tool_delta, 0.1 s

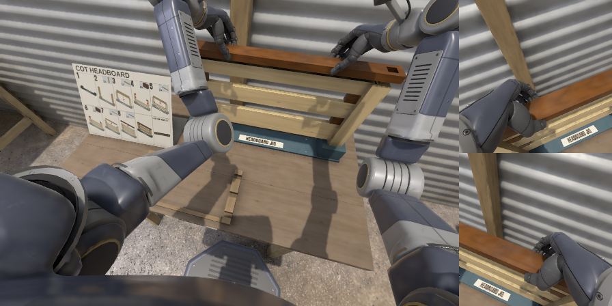R 294 291 491, -38 91 18, 23 -9 97, 43, tips 16 16 124, 21 75 126, 4 74 125, -12 74 121, -27 75 109. L 2 291 564, 41 91 -2, -24 8 -97, 43, tips 15 -17 124, 22 -75 125, 4 -75 125, -12 -75 122, -27 -75 109. Base. Camera 1379, 0 84 55, 100 0 0

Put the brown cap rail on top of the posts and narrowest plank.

R499499504500500500485t506555475i499469490m501483495r500493499l501497500 L499501504500500500485t506445474i498531489m500516495r500506499l500505500 B500500500
